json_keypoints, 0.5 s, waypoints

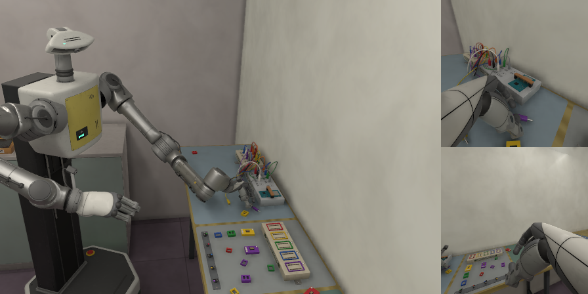R 538 -419 280, 43 60 -67, 90 -22 38, 8, tips 17 33 122, 19 68 124, 7 46 80, -11 44 71. L 820 116 24, 62 -5 -79, -8 -100 0, 5, tips 17 -35 122, 19 -66 123, 7 -47 79, -11 -43 71. Base. Camera 967 -1196 901, -21 88 -42, 97 25 5
{"right": {"points": [485.9, -491.5, 361.0, 525.0, -416.1, 275.1, 550.4, -422.4, 285.8], "thumb": [16.8, 32.9, 122.0], "index": [18.5, 68.3, 123.9], "middle": [7.1, 46.5, 79.5], "ring": [-11.1, 43.8, 70.9]}, "left": {"points": [746.0, 121.9, 118.8, 818.9, 103.7, 24.4, 820.9, 128.7, 24.4], "thumb": [17.2, -35.3, 121.7], "index": [18.6, -66.4, 122.7], "middle": [6.7, -46.8, 79.3], "ring": [-10.7, -43.3, 70.8]}, "base": [0.0, 0.0, 0.000]}

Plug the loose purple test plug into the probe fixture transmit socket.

{"right": {"points": [485.4, -490.7, 361.4, 524.7, -415.5, 275.4, 549.9, -421.7, 286.0], "thumb": [17.2, 33.1, 122.8], "middle": [7.1, 46.5, 79.7], "ring": [-11.1, 43.9, 70.7]}, "left": {"points": [762.5, 115.1, 103.1, 835.1, 97.1, 8.5, 836.7, 123.0, 8.3], "thumb": [16.7, -34.8, 122.0], "index": [17.9, -66.8, 123.9], "middle": [6.5, -46.7, 80.7], "ring": [-10.8, -44.1, 71.3]}}
